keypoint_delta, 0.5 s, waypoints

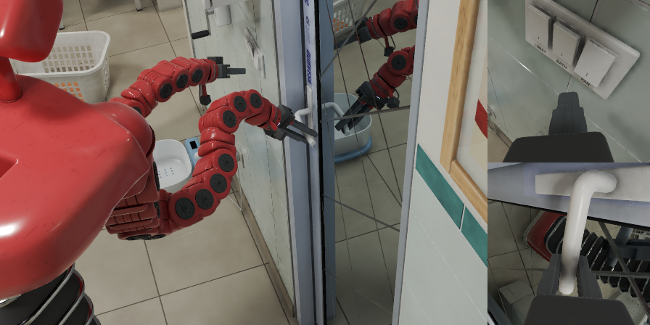R 58 1283 1452, 68 70 21, 68 -71 18, 17. L -126 1245 1721, 57 52 64, 82 -29 -50, 0. Camera 2352, -6 68 73, 100 9 0

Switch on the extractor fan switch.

R504511492502487525482511516 L514503505503498499496500504
